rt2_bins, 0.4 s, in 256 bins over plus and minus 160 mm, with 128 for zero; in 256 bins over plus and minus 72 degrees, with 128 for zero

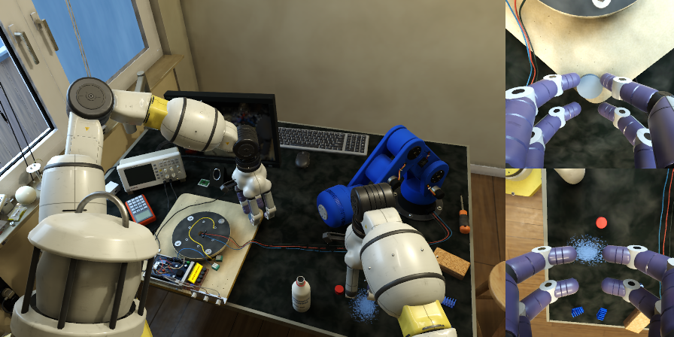R 739 107 133, 0 0 -100, 67 75 0, 37, tips 29 -31 211, 29 31 211, -29 32 211, -29 -32 210. L 644 570 65, 2 -1 -100, 8 100 0, 33, tips 29 29 235, 29 -29 235, -29 -29 235, -29 29 235. Camera 223 -358 1202, 31 67 -67, 86 -49 -10

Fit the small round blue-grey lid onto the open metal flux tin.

0 128 128 128 128 128 128 208 128 128 128 128 128 128 128 128 128 128 128 128 144 134 128 128 128 128 214 128 128 128 128 128 128 128 128 128 128 128 128
